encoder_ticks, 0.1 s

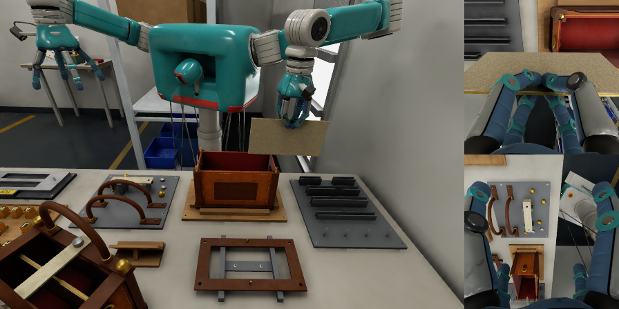R joints 103 44 -76 82 108 -96 -99, 493 -127 1161, 0 0 -100, -94 35 0, 126, tips 0 -73 123, 72 0 123, 0 72 123, -72 0 123. L joints 87 108 -82 128 -74 84 17, 314 425 1083, -1 1 -100, 94 -35 -1, 5, tips 0 9 122, 9 0 123, 0 -9 123, -9 0 122. Torso joints 493. Base. Camera 851 498 1306, -78 -34 -53, -41 91 3
3224,2547,1183,2978,3275,959,920,126,0,-73,123,72,0,123,0,72,123,-72,0,123,3043,3277,1112,3505,1210,2999,2240,5,0,9,122,9,0,123,0,-9,123,-9,0,122,493,0,0,2048

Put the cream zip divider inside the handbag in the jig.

3224,2547,1183,2978,3276,959,919,126,0,-73,123,72,0,123,0,72,123,-72,0,123,3054,3169,1136,3491,1209,3006,2341,0,0,-9,110,-18,0,102,0,18,103,16,0,103,493,0,0,2048
